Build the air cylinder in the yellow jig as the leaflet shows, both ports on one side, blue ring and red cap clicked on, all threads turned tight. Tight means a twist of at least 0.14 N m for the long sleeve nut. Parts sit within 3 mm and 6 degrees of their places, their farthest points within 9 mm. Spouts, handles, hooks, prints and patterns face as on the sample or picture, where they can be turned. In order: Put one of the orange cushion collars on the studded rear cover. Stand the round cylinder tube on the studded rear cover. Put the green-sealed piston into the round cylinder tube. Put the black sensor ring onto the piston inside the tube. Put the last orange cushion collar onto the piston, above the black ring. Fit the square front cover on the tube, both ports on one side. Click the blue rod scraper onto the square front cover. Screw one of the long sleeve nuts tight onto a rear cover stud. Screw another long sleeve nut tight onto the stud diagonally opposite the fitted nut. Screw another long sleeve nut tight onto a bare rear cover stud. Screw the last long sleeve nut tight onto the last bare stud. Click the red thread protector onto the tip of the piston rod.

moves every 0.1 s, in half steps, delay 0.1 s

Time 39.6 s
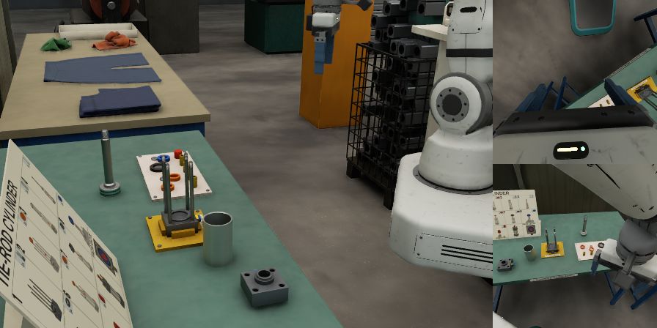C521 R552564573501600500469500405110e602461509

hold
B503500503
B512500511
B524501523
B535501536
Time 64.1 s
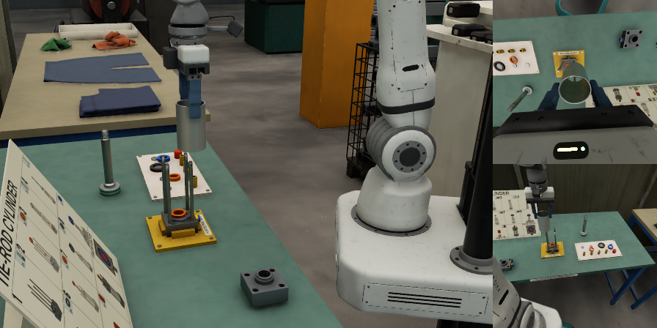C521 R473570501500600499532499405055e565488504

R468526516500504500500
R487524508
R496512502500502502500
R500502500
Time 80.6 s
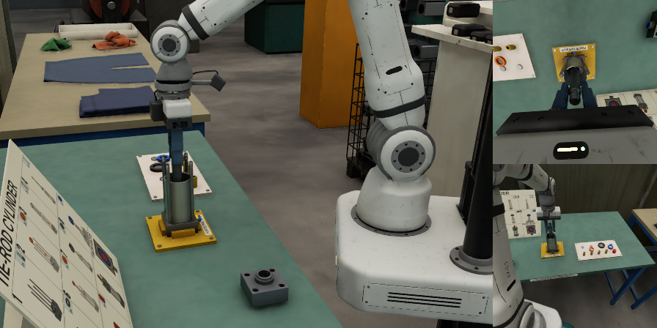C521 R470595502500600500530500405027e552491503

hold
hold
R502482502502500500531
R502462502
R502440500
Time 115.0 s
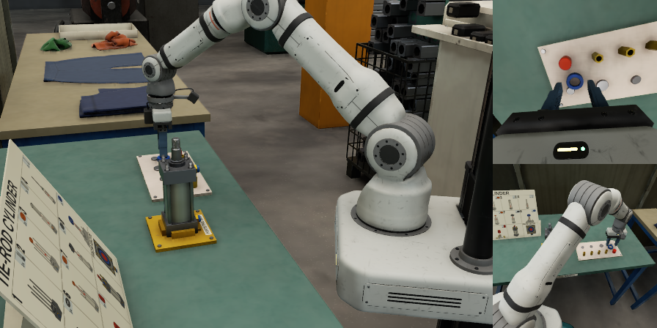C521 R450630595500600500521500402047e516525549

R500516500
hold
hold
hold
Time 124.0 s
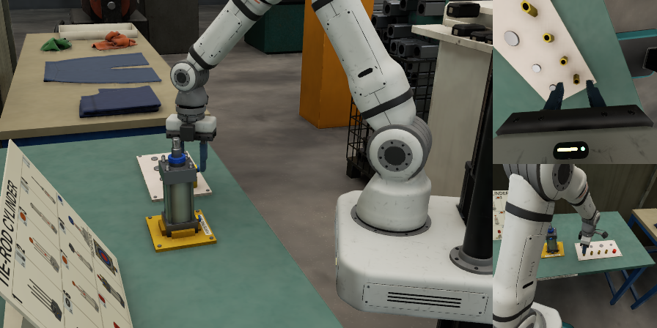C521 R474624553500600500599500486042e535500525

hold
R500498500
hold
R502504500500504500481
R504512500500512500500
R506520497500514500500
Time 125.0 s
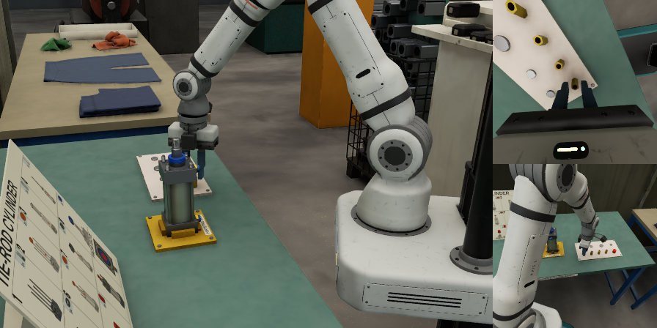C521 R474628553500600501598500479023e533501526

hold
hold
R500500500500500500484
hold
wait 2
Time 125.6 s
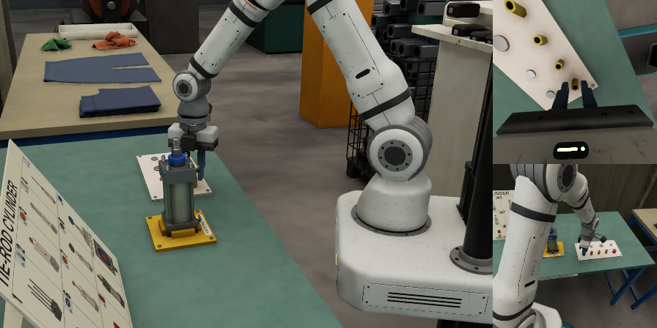C521 R474628553500600501598500479017e533501526

hold
hold
R500496500
R500478500500494500500
R496458496500486500500
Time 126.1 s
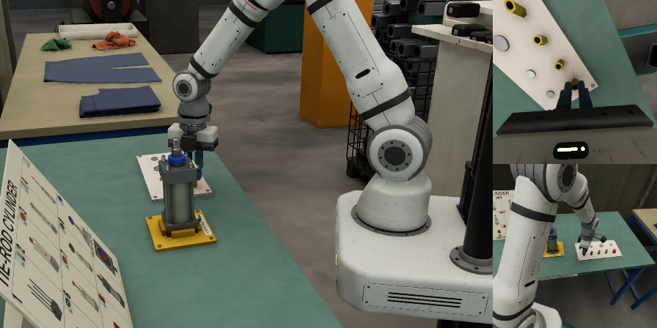C521 R474628553500600501598500479012e534501525

R484432486500468500500
R471418471500452500500
R459410454500440500500
R453414443500436500500
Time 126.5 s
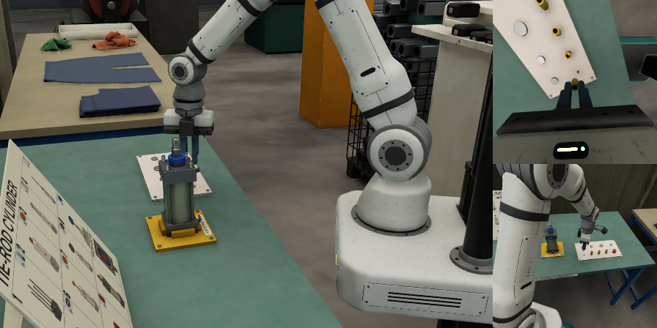C521 R470614549500600501600500504012e539497520

R452418433500434500500
R457424424500434500500
R466428415500434500500
R474432410498434500500
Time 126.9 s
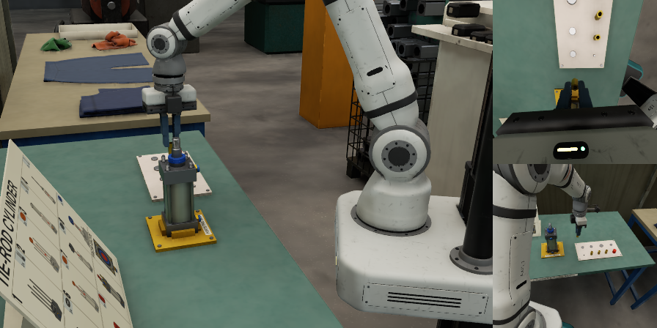C521 R461598535500600501588500548012e542495513

R485436405498434500500
R497442402498436500500
R510450396500436500500
R523462397500436500500
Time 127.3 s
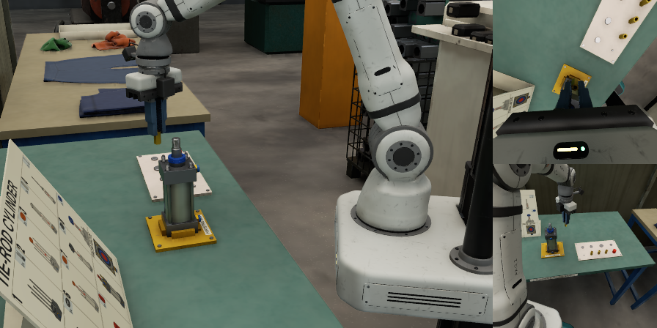C521 R459584514500600501553499585012e546493507

R535480403500438500500
R541496415498446498500
R534514442498458498500
R520524467500470498500
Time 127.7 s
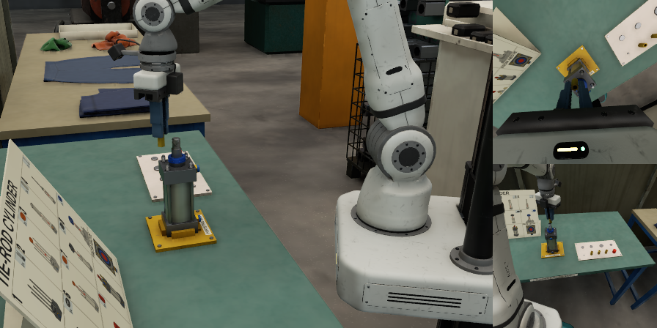C521 R465582497500600501520499598012e553490502

R509522489500484500500
hold
hold
hold
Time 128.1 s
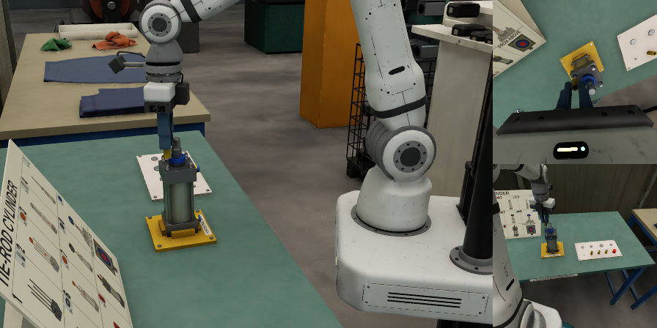C521 R467585495500600501510499600012e553490502

R500500500
R500504500
R500510498
R498518498
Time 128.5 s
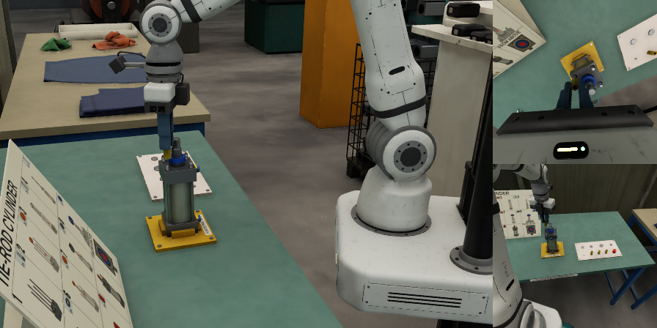C521 R466586495500600501510499599012e552491502

R498522498
R500522500
R500518500
R500514500
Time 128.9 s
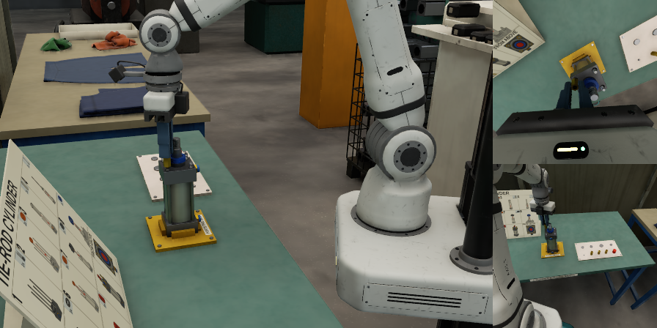C521 R466590495500600501510499599012e551491501

hold
R500504500
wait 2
R500504500500546500500
R500504500500594500500
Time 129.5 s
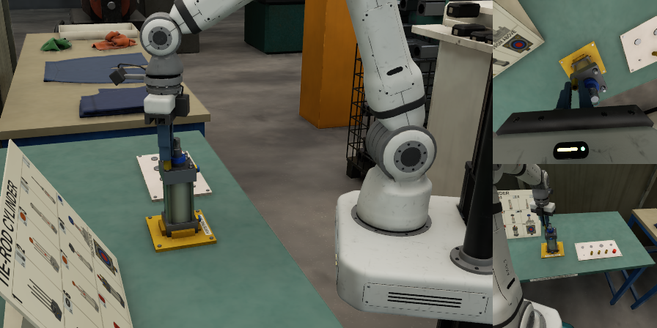C521 R466591495500600501512499599012e550491501

R500504500500620498500
R500504500498622498500
R500504500498624498500
R500504500500624500500
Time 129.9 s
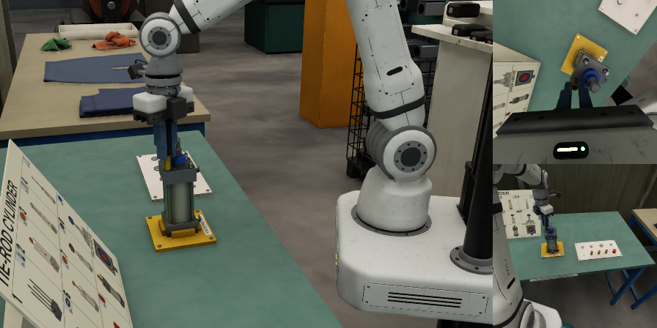C521 R466591495500600500579500561012e550491501

R500504500500624498500
R500504500500624498500
R500504498500624498500
R498504498500622498500
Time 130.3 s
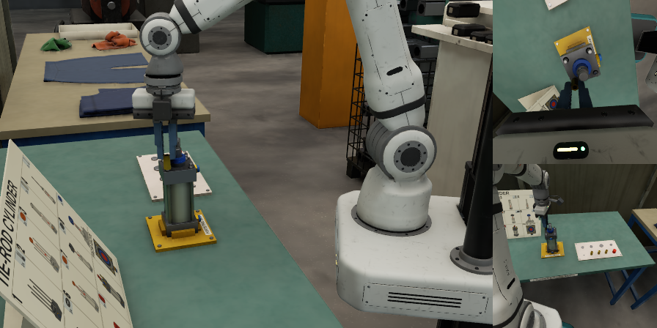C521 R467591495500600500598500480012e550491501

R498504498500622498500
R498504498500624498500
R500504500500624500500
R498504500500624500500
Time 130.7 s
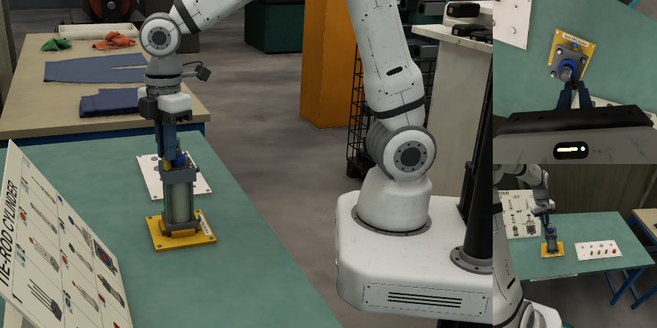C521 R466591495500600500551500414012e550491501

R498504500498624500500
R498504500498624498500
R498504500498624498500
R498504500500622498500
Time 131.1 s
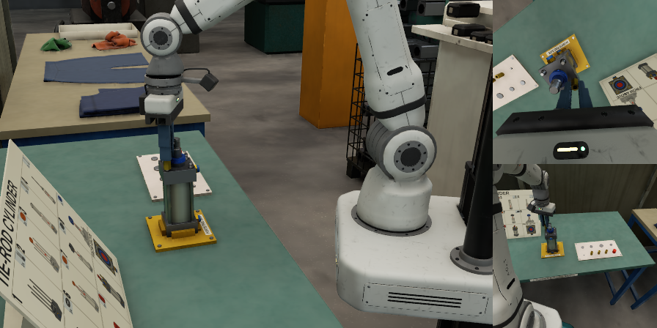C521 R467591495500600499469499405012e550491502

R498504500500622500500
R498504502500624500500
R498504502500624500500
R498504502500624498500
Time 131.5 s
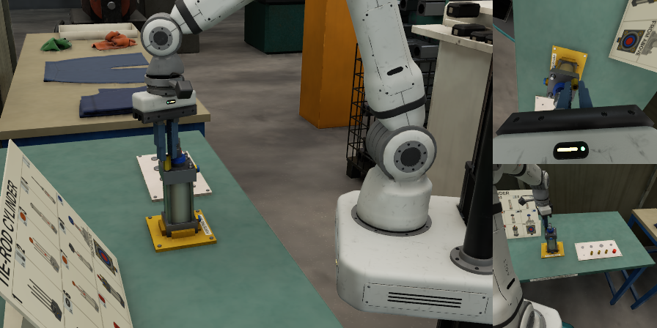C521 R466591495499600500408499460012e551491501

R498504502500624498500
R498504502500624498500
R498504502500622500500
R500504502500622500500
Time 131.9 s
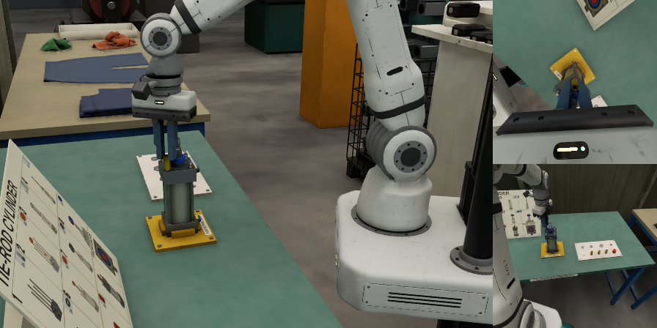C521 R466591495500600500409500542012e550491501

R500504502500624498500
R500504502500616498500
R500504502500576498500
R500504502500534500500
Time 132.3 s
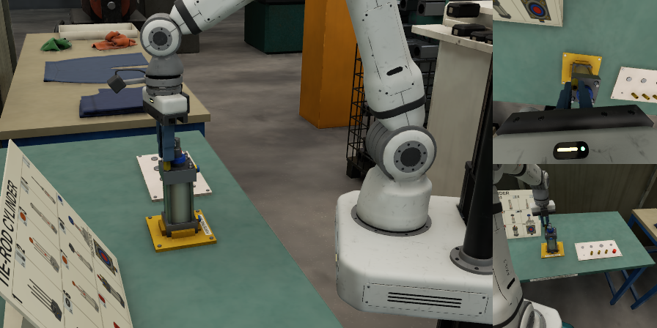C521 R466591495500600500467500594012e550491501

hold
hold
R500500500
hold
hold
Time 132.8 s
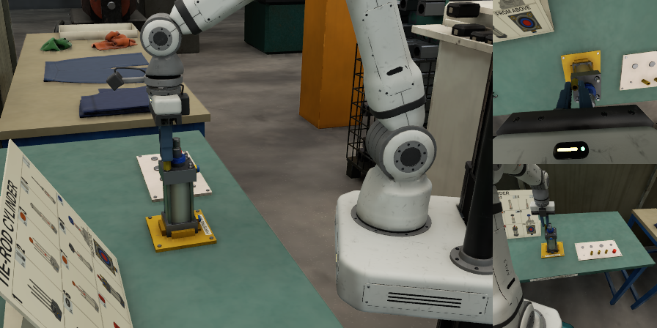C521 R466591495499600500473500596012e550491501

hold
R500500500500500500510
R500500500500500500507
hold
hold
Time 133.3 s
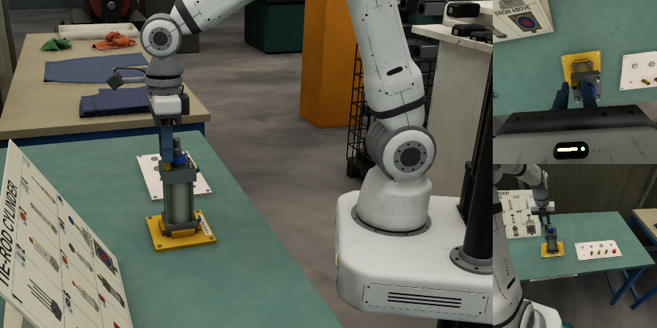C521 R466591495499600500473500596019e550491501

R500498500500496500500
R500490500500462500500
R500480502502420500500
R500480502502390502500
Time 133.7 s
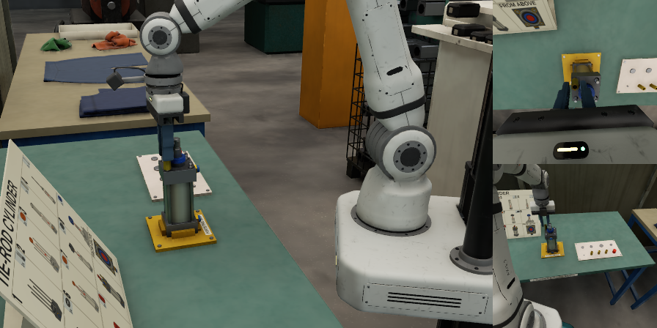C521 R466589495500600500450499587019e551491501

R502488500500382500500
R500498498500382500500
R500500500500382500500
R500500500500382502500
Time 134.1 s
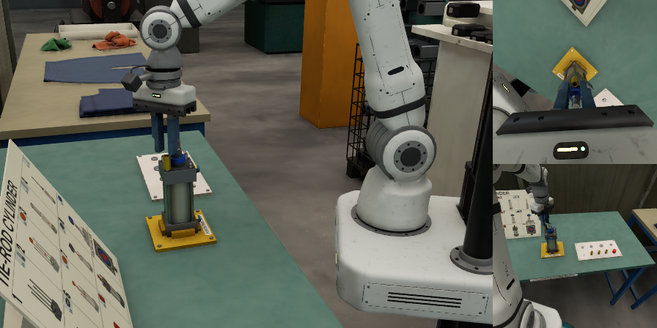C521 R466588495500600500403500523019e552491501

R500498500500380502500
R500500500500380500500
R500500500500382500500
R500500500500382500500
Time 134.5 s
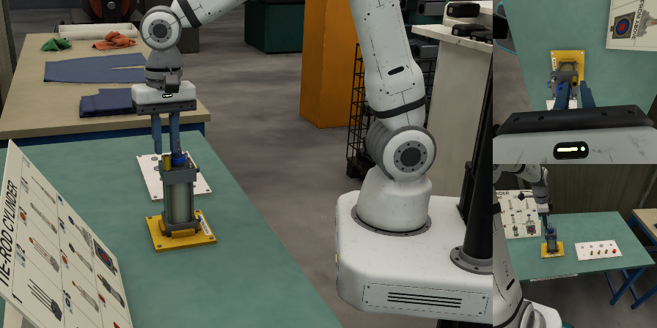C521 R466588495500600500417500444019e552491502

R500498500500382502500
R500500498500380502500
R500500500500380500500
R500500500500382500500
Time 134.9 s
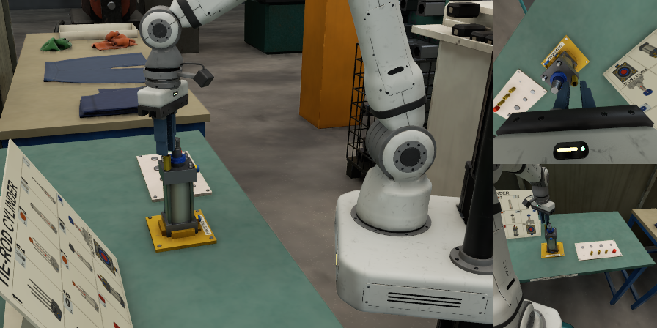C521 R466588494500600499485499401019e551491502

R500500500500382502500
R502500500500382502500
R502498500502380502500
R500498500502380502500
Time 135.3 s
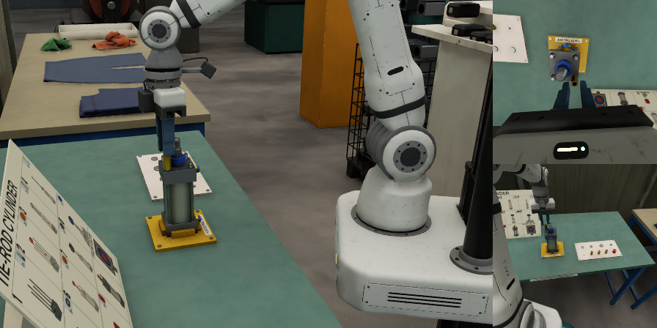C521 R466588495500600500562500421019e551491502

R500498500500382500500
R500500500500382500500
R500500500500382500500
R500500500500382502500
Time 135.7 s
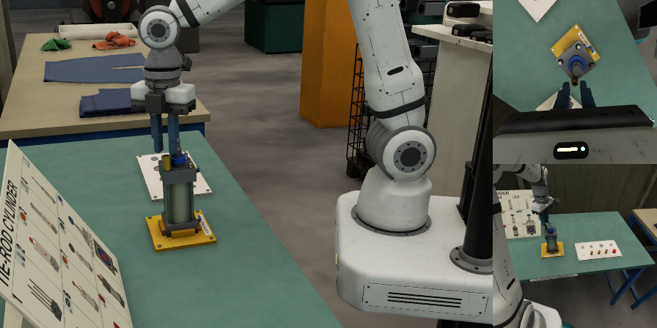C521 R466588494501600500600499492019e551491501

R500498500500382502500
R500500500500380502500
R500500500500380500500
R500510500500382500500
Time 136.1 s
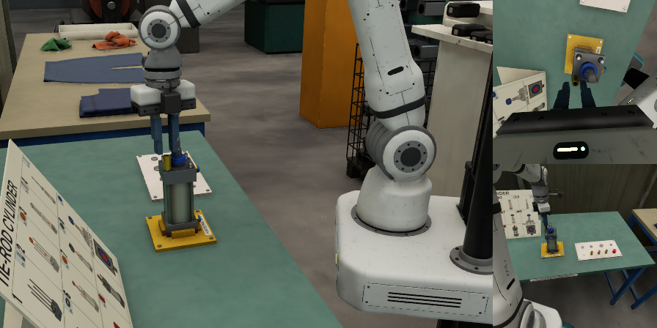C521 R466588494500600500574499568019e551491501

R500522500500386502500
R500524500500418502500
R500512500500462500500
R500502500500492500500
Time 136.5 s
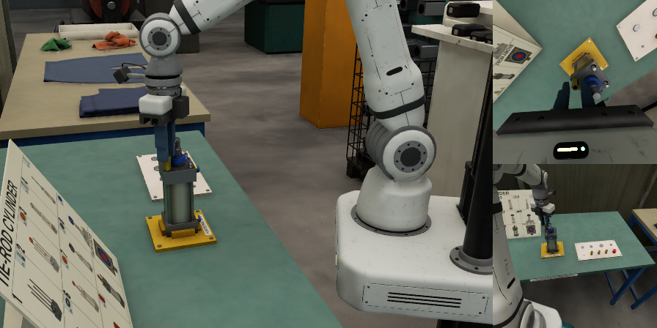C521 R466591494500600501526499597019e550491501

hold
hold
R500500500500500500487
hold
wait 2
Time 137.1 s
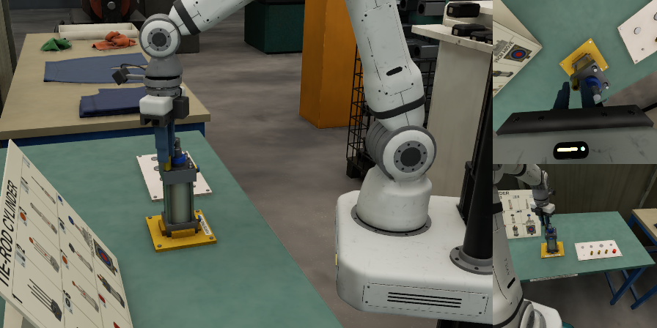C521 R466591495500600501526499597015e550491501

hold
hold
R500500498500518500500
R500500498500560500500
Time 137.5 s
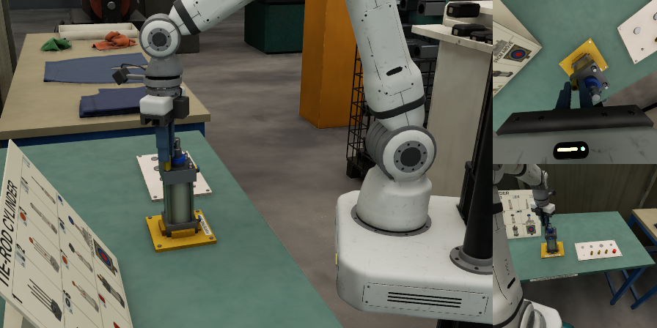C521 R466591495500600501529499596014e550491501

R500500498500598500500
R500500498500616500500
R500500498500618498500
R500500498498620498500
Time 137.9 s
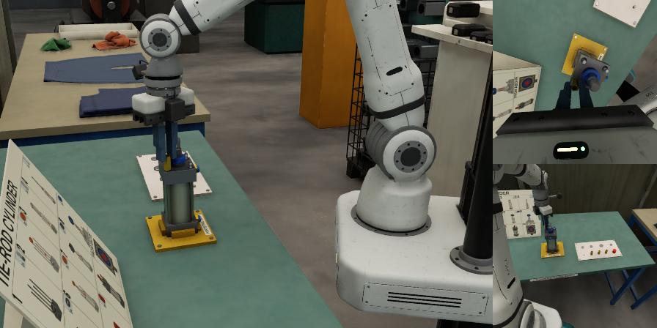C521 R466591495500600501585499553014e550491501

R500500498498620498500
R500500498500620500500
R500500496500620498500
R500500496500620498500
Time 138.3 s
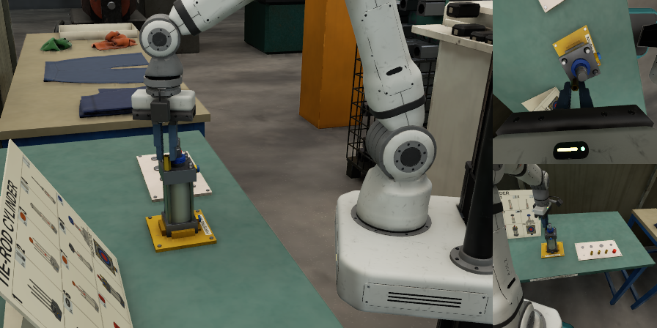C521 R466591495500600500597500474014e550491501

R498500496498620498500
R498500498498620500500
R500500498498622500500
R500500498500620500500
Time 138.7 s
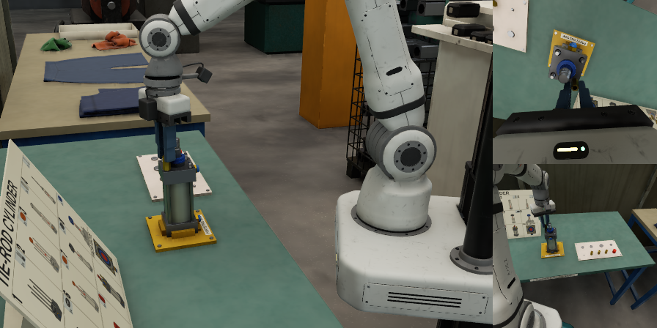C521 R467591495500600500537500407014e550491501

R498500498500620498500
R498500498498620498500
R498500498498620500500
R498500498498620500500
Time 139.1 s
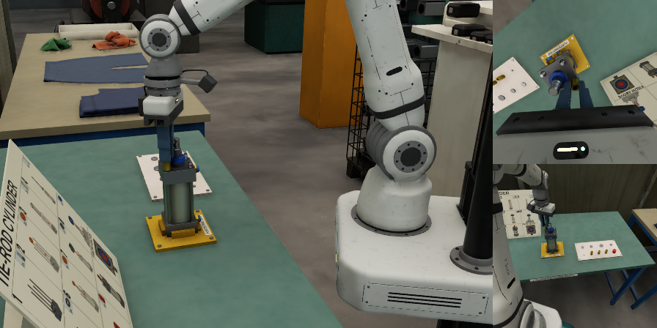C521 R467591494500600500467500406014e550491501

R498500498500620500500
R498500500500620500500
R498500500500620500500
R498500500498622500500
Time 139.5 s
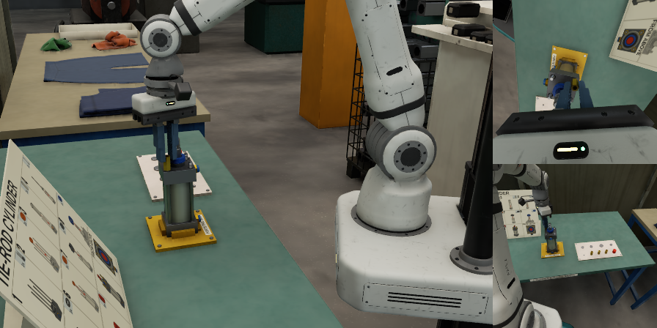C521 R467592494500600500408500460014e550491501

R498500500498620500500
R498500500500620500500
R498500500500618498500
R498500500500618498500
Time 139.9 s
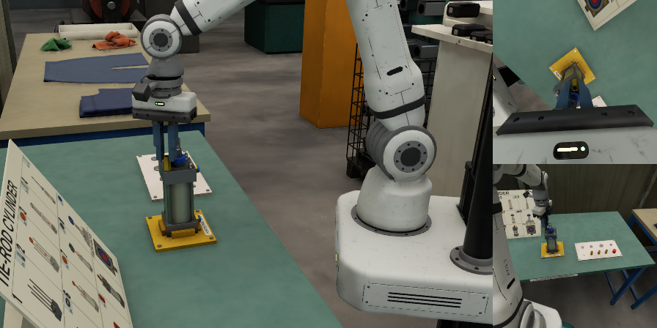C521 R466592494500600500409500541014e550491501

R498500500500618500500
R500500500500620500500
R500500500500602500500
R500500500500560500500
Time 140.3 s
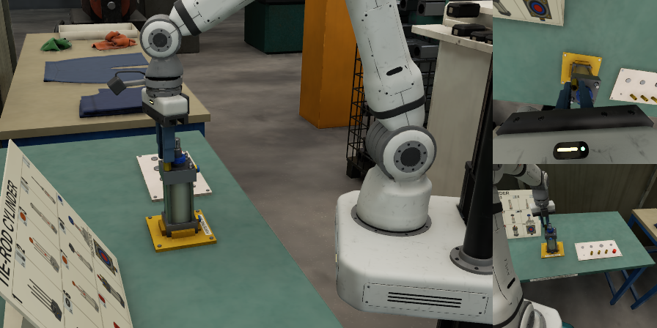C521 R466592494500600501464499593014e550491501

hold
hold
hold
R500500500500500500510
R500500500500500500505
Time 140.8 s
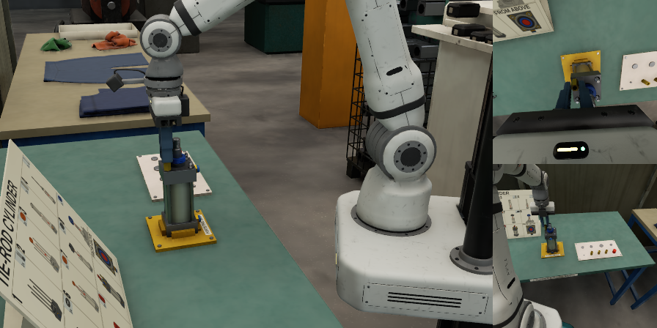C521 R466592495500600501473499596016e550491501

hold
hold
R500494500500482500500
R500482500500440500500
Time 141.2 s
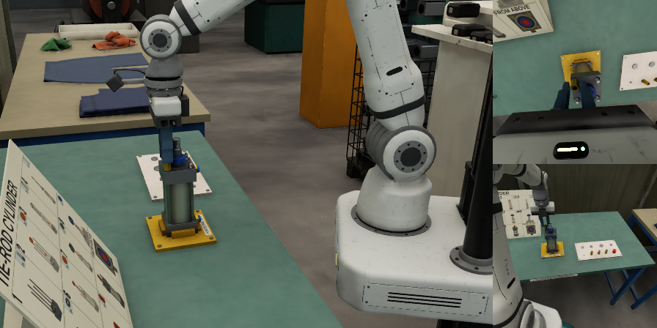C521 R466591495500600501470499595019e550491501

R500474500500402500500
R500482500500384500500
R500492500500382502500
R500500500500382502500
